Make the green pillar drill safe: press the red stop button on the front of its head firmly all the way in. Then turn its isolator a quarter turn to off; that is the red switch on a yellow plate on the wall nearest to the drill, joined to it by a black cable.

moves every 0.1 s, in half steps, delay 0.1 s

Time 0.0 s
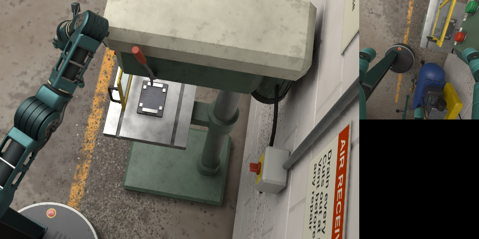C571 R437837415500600500589500454148t500416653i573542653m427542653e419802356

hold
R497500506502502498500t500505500i496498500m504498500
R492502519503506496500e492518513
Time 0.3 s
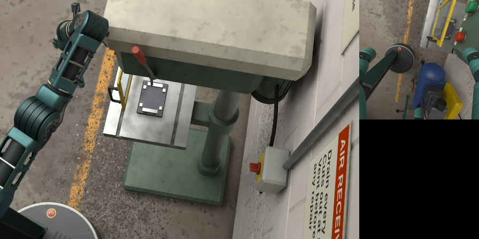C571 R437837415500600500589500454148t500416653i573542653m427542653e419802356

R484506534505512491500t500504500i496498500m504498500e487534524
R478508545506516487500t500503500i496498500m504498500
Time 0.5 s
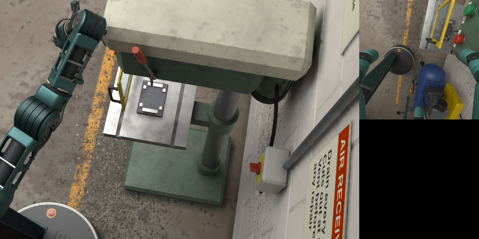C571 R436837418502600501587499451143t500421653i569540653m431540653e418804357

R472512550506518483500t500503500i496498500m504498500
R470514550506518481500t500503500i497498500m503498500
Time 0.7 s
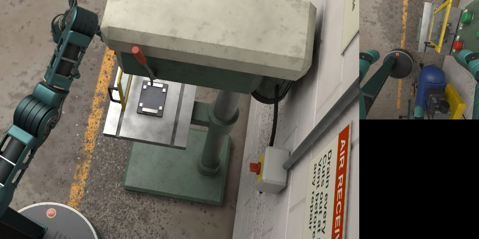C571 R435838421506600503585497447140t500422653i567539653m433539653e416808359

R469516544507518479500t500503500i497498500m503498500
R473518538507520479500t500503500i497498500m503498500
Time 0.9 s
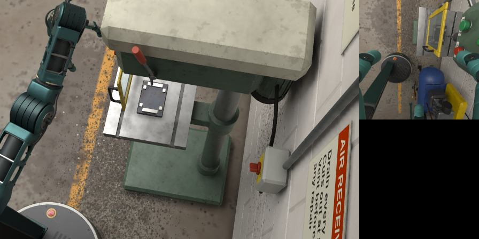C571 R431839428514599504580491440133t500424653i564537653m436537653e412812363

R478520531505518479500t500503500i497498500m503498500
R481520527503518477500t500503500i497498500m503498500
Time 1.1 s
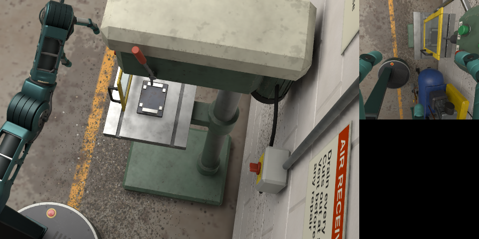C571 R429842432522597505574487434129t500427653i562536653m438536653e408819366

R485522522503516475500t500503500i497498500m503498500
R486522518503516475500t500503500i497498500m503498500
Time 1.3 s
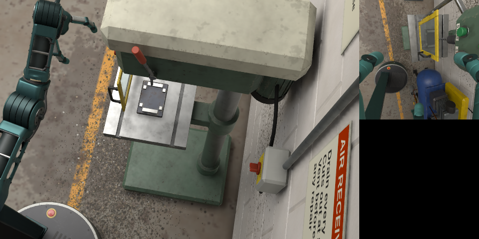C571 R427844434530595504568481430125t500429653i561535653m439535653e404822368

R490522513503514475500t500503500i497498500m503498500
R493522511503514475500t500503500i497498500m503498500
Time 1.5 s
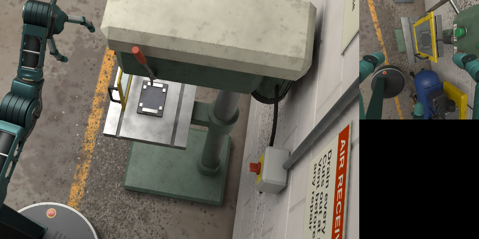C571 R426846436539592503563476426121t500431653i559534653m441534653e400827370

R497520506501512474500t500503500i497498500m503498500
R501518504501512474500t500503500i497498500m503498500
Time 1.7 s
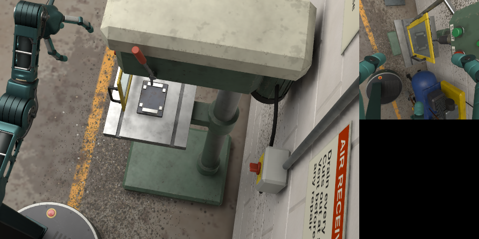C571 R426848437547588502556472423117t500432653i557533653m443533653e396831371

R502518502500510472500t500503500i497498500m503498500
R502518500500510472500t500503500i496498500m504498500
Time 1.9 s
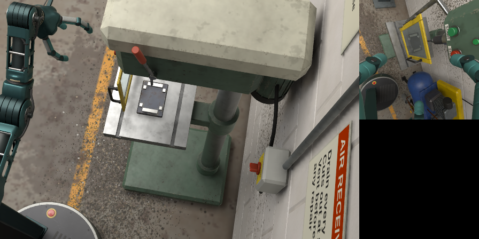C571 R426850437555583500550467420113t500434653i555532653m445532653e393835372

R502516500500508472500t500503500i496498500m504498500
R504514497500508472500t500503500i496498500m504498500
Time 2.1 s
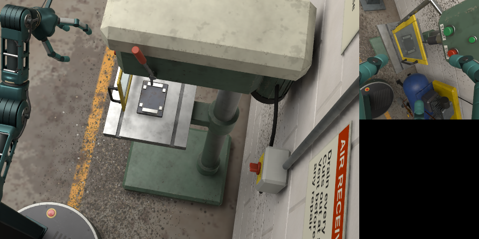C571 R427851437562579498545463419109t500436653i554531653m446531653e390839372

R505514495500508472500t500503500i496498500m504498500
R507512495500506472500t500504500i496498500m504498500
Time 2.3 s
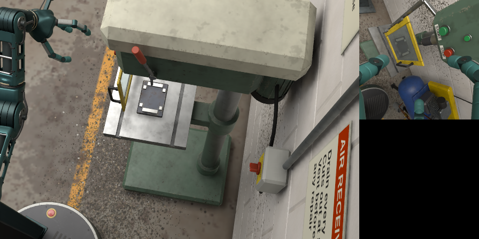C571 R427853437571570496537458418104t500438653i551529653m449529653e386843372

R508510497500504472500t500504500i496498500m504498500
R508508497500502472500t500504500i496498500m504498500
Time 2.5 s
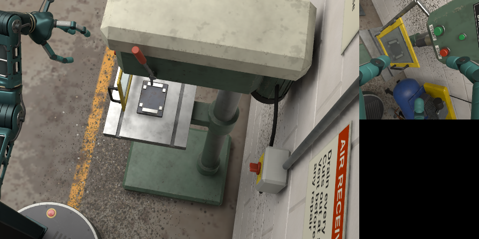C571 R428854437577563495531454417098t500440653i549528653m451528653e384847372

R505508495500502472500t500503500i496498500m504498500
R505508495500502470500t500503500i496498500m504498500
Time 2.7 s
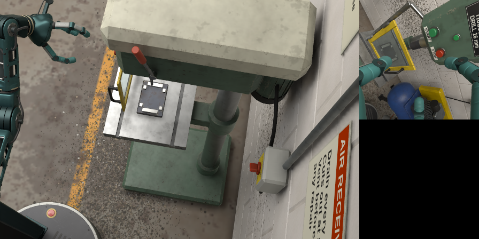C571 R429854436583555494526452417094t500443653i547527653m453527653e382851371

R505508495502500469500t500503500i496498500m504498500
R505506495502498471500t500504500i496498500m504498500
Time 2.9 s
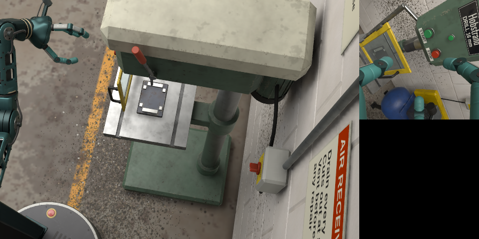C571 R430855436589545494520449416089t500444653i544526653m456526653e380855370

R505506495502496471500t500504500i496498500m504498500
R506504497502496471500t500504500i496497500m504497500
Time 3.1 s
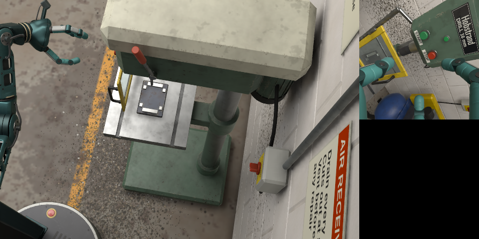C571 R431855435593536495516448416084t500447653i542524653m458524653e378860369

R504504497505494473500t500505500i496497500m504497500
R504504497505494475500t500505500i496497500m504497500
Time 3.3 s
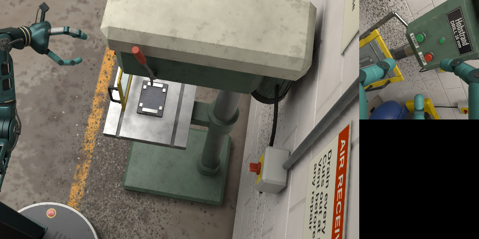C571 R431855435596529496513448416080t500449653i541523653m459523653e377865367

R504504497505494479500t500505500i495497500m505497500
R506502497506494483500t500505500i495497500m505497500
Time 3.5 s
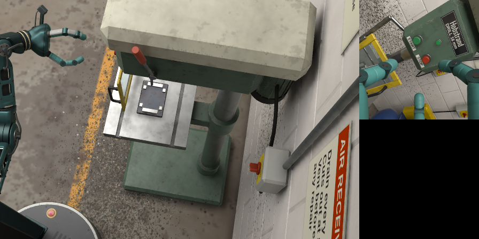C571 R432856435598519500509448415073t500453653i538522653m462522653e376870365

R506502497504494487500t500505500i495497500m505497500
R508502497503496492500t500505500i495497500m505497500
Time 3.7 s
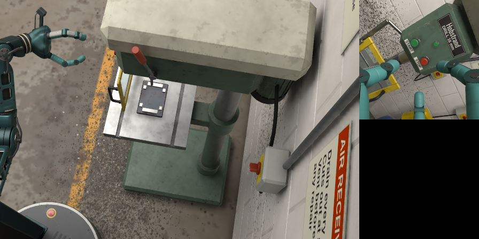C571 R432856435599514502509449414068t500455653i535520653m465520653e376873363

R508500497t500506500i495497500m505497500
Rt500506500i495497500m505497500
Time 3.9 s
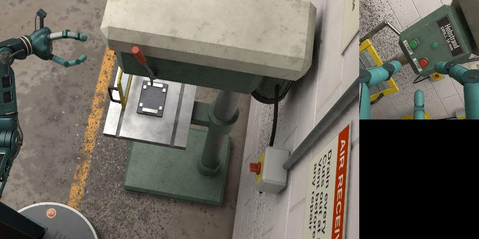C571 R433856435599511504509450414060t500459653i532518653m468518653e376876362

Rt500506500i495497500m505497500
Rt500506500i495497500m505497500
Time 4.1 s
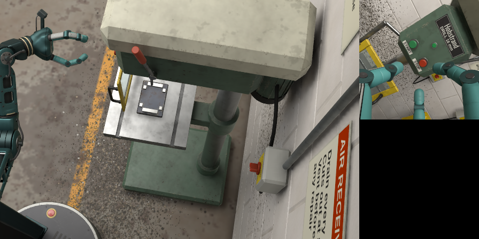C571 R434856435599511504509450414052t500463653i529517653m471517653e376876361

Rt500506500i495497500m505497500
Rt500506500i495497500m505497500
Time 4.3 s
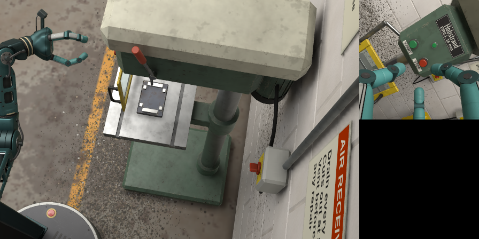C571 R434856435599511504509450414045t500467653i526515653m474515653e376876361

Rt500506500i495497500m505497500
Rt500506500i495497500m505497500
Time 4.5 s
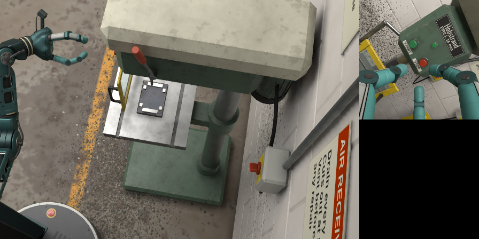C571 R434856435599511504509450414038t500470653i523513653m477513653e376876362

Rt500506500i495497500m505497500
Rt500506500i495497500m505497500
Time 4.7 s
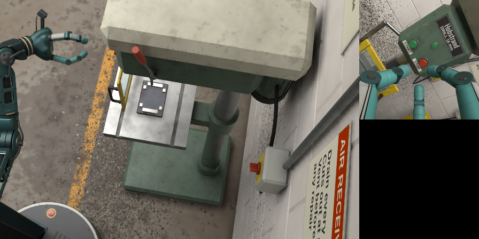C571 R434856435599511504509450414031t500474653i520511653m480511653e376876362

Rt500506500i495497500m505497500
Rt500506500i495497500m505497500
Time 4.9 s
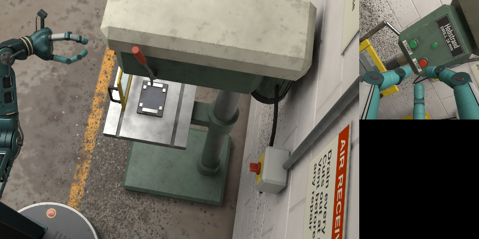C571 R434856435599511504509450414024t500478653i517510653m483510653e376876362

Rt500506500i495497500m505497500
R506502499t500506500i495497500m505497500
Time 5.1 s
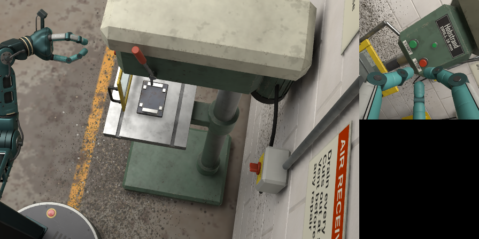C571 R434856435599511504509450414017t500482653i514508653m486508653e376876362

R514504498t500506499i494497499m506497499
R526508495t500506499i494497499m506497499
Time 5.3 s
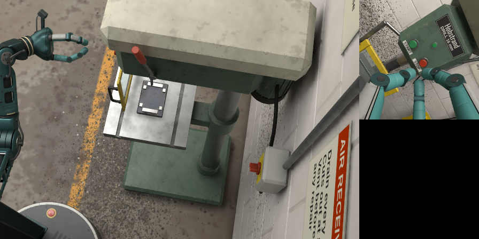C571 R434856435599511504509450414010t500486653i511506653m489506653e376876361

R531508494t500505500i495497500m505497500
R533508494t500504500i496497500m504497500
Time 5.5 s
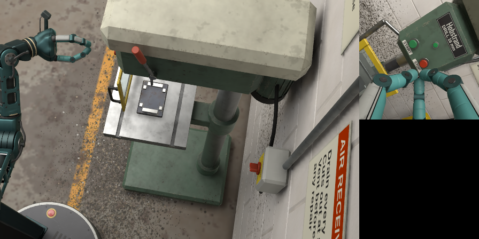C571 R437857434599511504508450414003t500489652i508505653m492505653e378877361

R535506493t500504501
R537506493t500501499i497498498m503498498
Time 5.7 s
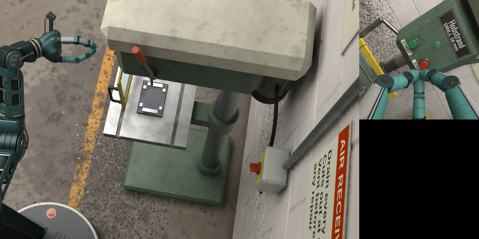C571 R441858434599511504508450414001t500491653i507504654m493504654e380877360

R539504493t500505498i493496496m507496496
R537502493i492496496m508496496
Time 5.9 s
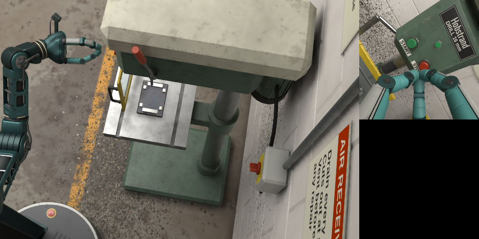C571 R444858433599511504508450414000t500491653i507504654m493504654e382878360

R537500493t500505498
R535500493
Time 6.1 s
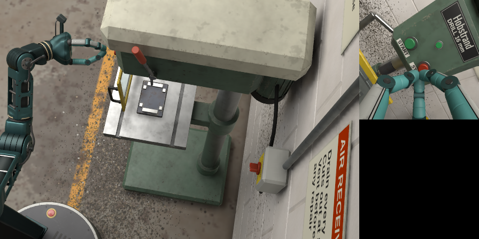C571 R449858432599511504508450414000t500492653i507504653m493504653e384878359

R531500494
R528500494
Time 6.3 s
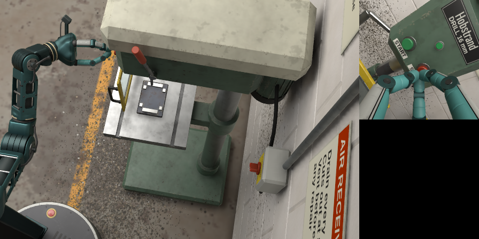C571 R453858431599511504508450414000t500492653i506504654m494504654e386878359

R526500497
R526500497
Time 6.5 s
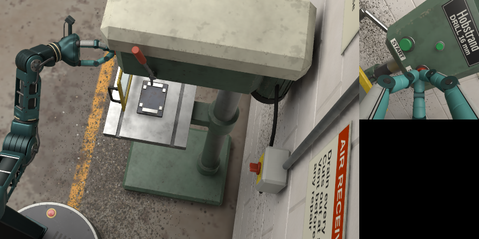C571 R454858431599511504509450414000t500492653i506504653m494504653e388878359

R534500496i494496497m506496497
R542500495
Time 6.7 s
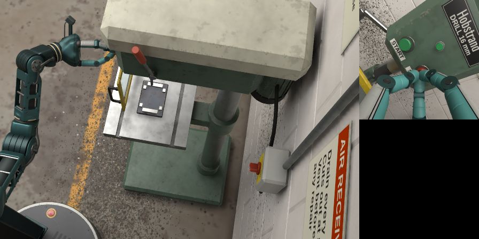C571 R455858431599511504509450414000t500492653i506504653m494504653e389878359

R547500492i494497497
R551500491t500504498m505497497
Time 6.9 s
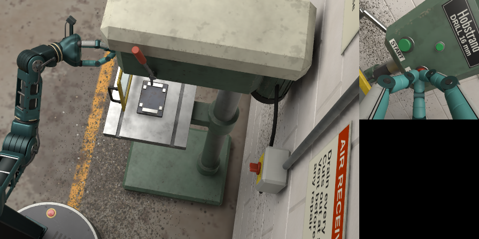C571 R455858431599511504509450414000t500492653i506503653m494503653e389878359

R557502491i495497497
R557502491
